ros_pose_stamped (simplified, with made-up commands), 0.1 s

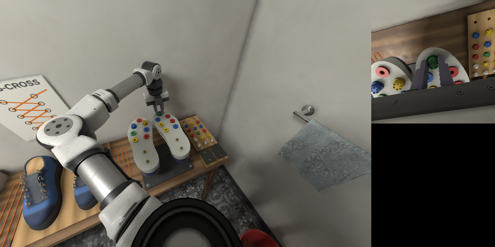R 783 152 172, 0 0 -100, 44 -90 0, 20. Base. Camera 251 2 636, 70 1 -72, 2 -100 0
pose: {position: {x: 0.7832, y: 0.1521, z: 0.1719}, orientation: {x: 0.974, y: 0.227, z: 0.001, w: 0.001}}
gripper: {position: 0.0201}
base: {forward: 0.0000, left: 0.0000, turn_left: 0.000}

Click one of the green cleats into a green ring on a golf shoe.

pose: {position: {x: 0.7833, y: 0.1520, z: 0.1729}, orientation: {x: 0.974, y: 0.227, z: 0.001, w: 0.001}}
gripper: {position: 0.0331}
base: {forward: -0.0003, left: 0.0000, turn_left: 0.000}
